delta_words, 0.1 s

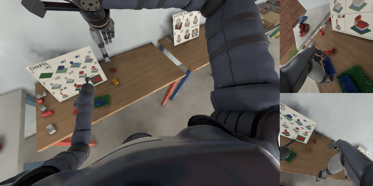R -137 236 332, 0 100 0, -29 0 96, 96, tips 15 -12 123, 21 106 124, 4 106 125, -13 107 122, -28 104 102. L -397 636 269, 0 100 0, 98 0 21, 39, tips 15 -9 124, 15 -82 125, 7 -45 62, -10 -43 56, -22 -42 51. Base. Head -17 60. Camera 706, 0 87 50, 100 0 0

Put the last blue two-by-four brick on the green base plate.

R right 0 L right 29 away 38 ccw 1 close 15t501482498i502518498m500500500r500501500l501501500 E501500
